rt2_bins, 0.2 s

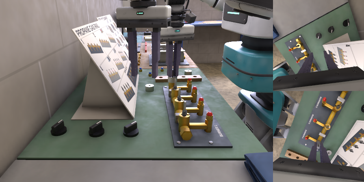R 339 4 82, 0 0 -100, 95 32 0, 13. L 439 200 147, 0 0 -100, 95 -31 0, 47. Base. Camera 431 757 316, 5 -93 -37, -100 -4 -3

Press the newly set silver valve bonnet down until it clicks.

0 128 128 139 128 128 128 229 128 128 128 128 128 128 162 128 128 128
